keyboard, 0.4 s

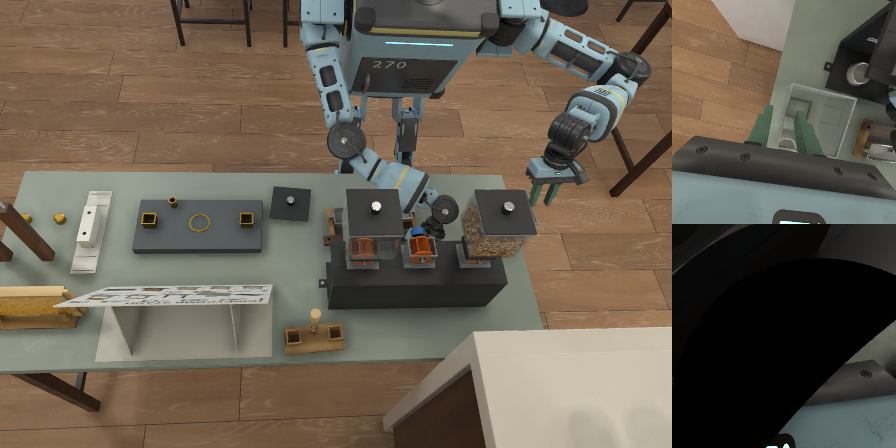R 291 1174 533, -37 68 -63, -86 0 50, 54. L 617 1006 687, 4 95 -30, -99 1 -10, 31. Base. Camera 1210, 7 86 51, 100 -8 0

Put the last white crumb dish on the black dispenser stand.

R> x6 L> a6 f24 s1
